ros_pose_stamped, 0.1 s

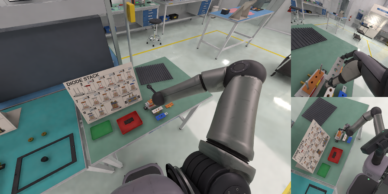R 492 -256 134, 46 8 -89, 19 -98 1, 55, tips 12 -6 104, 13 86 105, 6 37 53, -9 36 47. Base. Head -18 52. Camera 122 -25 675, 58 -19 -79, -31 -95 0
pose: {position: {x: 0.4925, y: -0.2563, z: 0.1343}, orientation: {x: -0.967, y: -0.094, z: -0.238, w: 0.019}}
gripper: {position: 0.0549}
thumb: {thumb_x: 0.0122, thumb_y: -0.0060, thumb_z: 0.1043}
index: {index_x: 0.0129, index_y: 0.0856, index_z: 0.1050}
middle: {middle_x: 0.0057, middle_y: 0.0373, middle_z: 0.0528}
ring: {ring_x: -0.0086, ring_y: 0.0364, ring_z: 0.0471}
base: {forward: 0.0000, left: 0.0000, turn_left: 0.000}
head: {pan: -0.315, tilt: 0.908}

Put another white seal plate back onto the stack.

pose: {position: {x: 0.4944, y: -0.2239, z: 0.1405}, orientation: {x: -0.967, y: -0.095, z: -0.237, w: 0.019}}
gripper: {position: 0.0396}
thumb: {thumb_x: 0.0142, thumb_y: 0.0090, thumb_z: 0.1073}
index: {index_x: 0.0125, index_y: 0.0706, index_z: 0.1075}
middle: {middle_x: 0.0057, middle_y: 0.0374, middle_z: 0.0528}
ring: {ring_x: -0.0086, ring_y: 0.0365, ring_z: 0.0471}
head: {pan: -0.314, tilt: 0.905}
